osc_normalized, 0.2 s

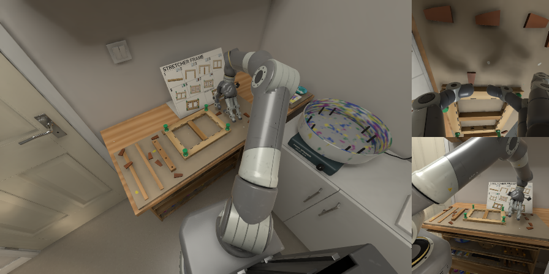R 645 -207 57, -16 20 -97, -94 -32 9, 24, tips 0 -25 158, 30 115 165, 0 23 160, -30 123 159. Camera 11 130 690, 59 -22 -78, -35 -94 0

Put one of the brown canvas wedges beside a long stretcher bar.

[0.068, 0.020, -0.015, 0.013, 0.013, 0.007, 0.68, 0.000, 0.000, 0.000, 0.000, 0.000, 0.000, 0.000, 0.000, 0.000, 0.000, 0.000, 0.000]
